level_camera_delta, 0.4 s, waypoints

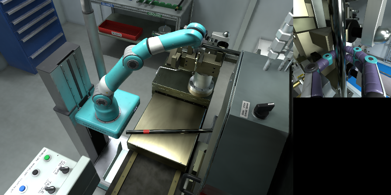R 245 600 855, 30 65 69, 27 -76 60, 15, tips 0 -18 122, 10 12 122, -10 12 122. Camera 949, -1 76 65, 100 1 0

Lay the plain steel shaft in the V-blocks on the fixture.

R499504498497506499485t500532482i500481490m500481490
